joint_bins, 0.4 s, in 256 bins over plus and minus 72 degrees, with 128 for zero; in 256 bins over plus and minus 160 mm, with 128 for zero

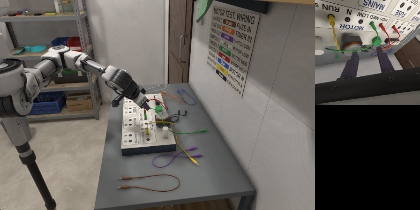R joints -87 94 93 133 -53 -93 -79, 651 231 174, 37 50 -78, -57 79 23, 40. Torso joints 674. Base. Camera 622 -579 636, 10 86 -50, 99 -12 -1

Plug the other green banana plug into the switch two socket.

137 138 134 117 128 146 175 93 128 128 128 128
